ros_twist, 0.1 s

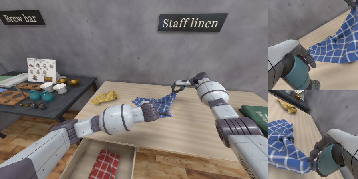R 962 -281 927, 11 18 -98, 46 86 21, 0, tips 17 55 150, 32 67 154, 5 68 154. L 660 -5 913, 15 4 -99, -96 -21 -16, 38, tips 21 -29 153, 30 -87 155, 6 -87 154. Base. Head 9 35. Camera 201 13 1464, 81 12 -58, 15 -99 0

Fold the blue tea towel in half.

right_twist: {linear: {x: -0.005, y: 0.006, z: 0.078}, angular: {x: 0.00, y: 0.00, z: 0.00}}
right_gripper: {position: 0.000}
right_thumb: {thumb_x: 0.000, thumb_y: 0.000, thumb_z: 0.000}
right_index: {index_x: 0.000, index_y: 0.000, index_z: 0.000}
right_middle: {middle_x: 0.000, middle_y: 0.000, middle_z: 0.000}
left_twist: {linear: {x: 0.027, y: -0.099, z: -0.018}, angular: {x: -0.01, y: 0.08, z: 0.29}}
left_gripper: {position: 0.038}
left_thumb: {thumb_x: 0.000, thumb_y: 0.000, thumb_z: 0.000}
left_index: {index_x: 0.000, index_y: 0.000, index_z: 0.000}
left_middle: {middle_x: 0.000, middle_y: 0.000, middle_z: 0.000}
cmd_vel: {linear: {x: 0.000, y: 0.000}, angular: {z: 0.00}}
head: {pan: 0.00, tilt: 0.00}
